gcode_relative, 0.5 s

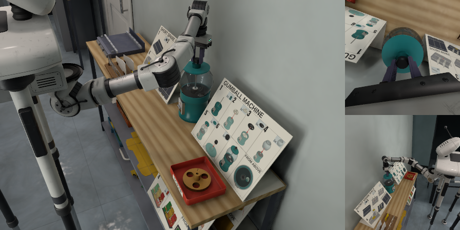R 812 93 300, 0 -1 -100, -50 86 -1, 30. Camera 197 -964 909, 34 72 -60, 91 -42 0

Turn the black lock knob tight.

G91 G1 X0.0 Y0.1 Z0.0 A0.1 B-0.6 C-51.1 S0.0
